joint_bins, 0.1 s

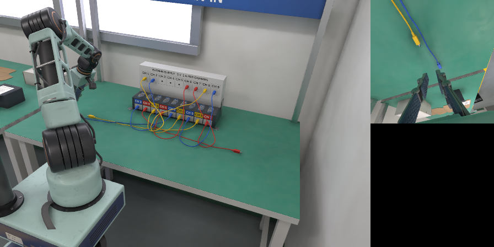R joints -50 47 -30 82 62 53 -91, 543 430 88, 6 49 -87, -99 11 -1, 26. Torso joints 291. Base. Camera -407 -434 674, 82 26 -50, 34 -94 6

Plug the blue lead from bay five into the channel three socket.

128 132 130 123 127 131 122 48 130 128 128 128
